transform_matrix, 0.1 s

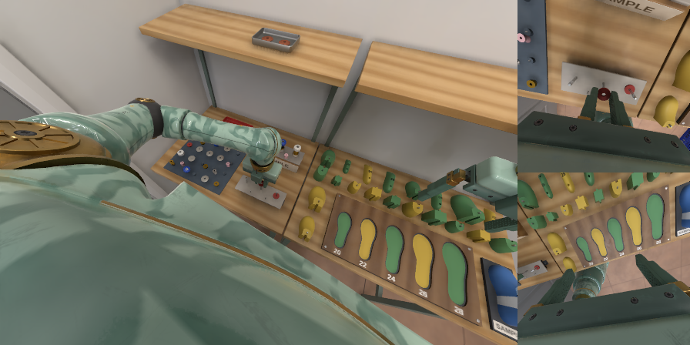R 405 -242 292, 0 0 -100, 0 -100 0, 110. L 336 179 92, 1 0 -100, 11 -99 0, 22. Base. Head 32 59. Camera 94 36 631, 43 27 -86, 54 -84 0
right matrix: 1.000 -0.001 -0.001 0.405 -0.001 -1.000 0.000 -0.242 -0.001 0.000 -1.000 0.292; gripper: 0.110
left matrix: 0.994 0.106 0.006 0.336 0.106 -0.994 0.004 0.179 0.006 -0.004 -1.000 0.092; gripper: 0.022
base: 0.000 0.000 0.000
head: 0.566 1.034

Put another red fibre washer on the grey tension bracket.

left matrix: 0.994 0.106 0.006 0.336 0.106 -0.994 0.005 0.178 0.007 -0.005 -1.000 0.087; gripper: 0.013
